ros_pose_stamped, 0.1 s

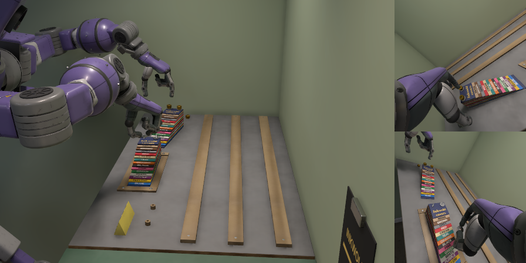R 479 55 107, -3 3 -100, 79 61 0, 4, tips 18 32 107, 18 59 108, 7 44 65, -10 42 58. L 458 424 123, 0 0 -100, -100 -1 0, 48, tips 15 -3 124, 15 -90 126, 6 -44 74, -10 -40 66. Base. Camera 706 -1086 558, -7 93 -35, 100 8 0
right_pose: {position: {x: 0.4787, y: 0.0550, z: 0.1067}, orientation: {x: -0.439, y: -0.898, z: -0.007, w: 0.019}}
right_gripper: {position: 0.0044}
right_thumb: {thumb_x: 0.0179, thumb_y: 0.0321, thumb_z: 0.1070}
right_index: {index_x: 0.0184, index_y: 0.0592, index_z: 0.1083}
right_middle: {middle_x: 0.0068, middle_y: 0.0437, middle_z: 0.0647}
right_ring: {ring_x: -0.0103, ring_y: 0.0418, ring_z: 0.0577}
left_pose: {position: {x: 0.4584, y: 0.4237, z: 0.1232}, orientation: {x: -0.710, y: 0.704, z: 0.001, w: 0.002}}
left_gripper: {position: 0.0483}
left_thumb: {thumb_x: 0.0145, thumb_y: -0.0035, thumb_z: 0.1243}
left_index: {index_x: 0.0149, index_y: -0.0899, index_z: 0.1256}
left_middle: {middle_x: 0.0061, middle_y: -0.0438, middle_z: 0.0744}
left_ring: {ring_x: -0.0102, ring_y: -0.0400, ring_z: 0.0658}
base: {forward: 0.0000, left: 0.0000, turn_left: 0.000}

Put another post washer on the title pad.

right_pose: {position: {x: 0.4673, y: 0.1102, z: 0.1049}, orientation: {x: -0.425, y: -0.905, z: -0.009, w: 0.021}}
right_gripper: {position: 0.0000}
right_thumb: {thumb_x: 0.0182, thumb_y: 0.0359, thumb_z: 0.1047}
right_index: {index_x: 0.0191, index_y: 0.0544, index_z: 0.1061}
right_middle: {middle_x: 0.0067, middle_y: 0.0437, middle_z: 0.0654}
right_ring: {ring_x: -0.0103, ring_y: 0.0417, ring_z: 0.0580}
left_pose: {position: {x: 0.4583, y: 0.4237, z: 0.1231}, orientation: {x: -0.710, y: 0.704, z: 0.000, w: 0.001}}
left_gripper: {position: 0.0485}
left_thumb: {thumb_x: 0.0146, thumb_y: -0.0042, thumb_z: 0.1243}
left_index: {index_x: 0.0150, index_y: -0.0899, index_z: 0.1255}
left_middle: {middle_x: 0.0061, middle_y: -0.0439, middle_z: 0.0738}
left_ring: {ring_x: -0.0102, ring_y: -0.0401, ring_z: 0.0655}
